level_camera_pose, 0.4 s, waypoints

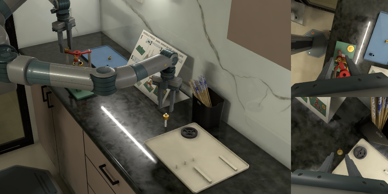R 110 1025 1588, 0 100 0, 88 1 -47, 47. L -424 919 2004, -1 100 0, 57 0 82, 49. Base. Camera 1140, 1 52 85, 100 -1 0
R527756647500600500588501453047 L394730751499600500557500582049 B500500500

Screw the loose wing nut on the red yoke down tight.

L394730751500600500484500599049
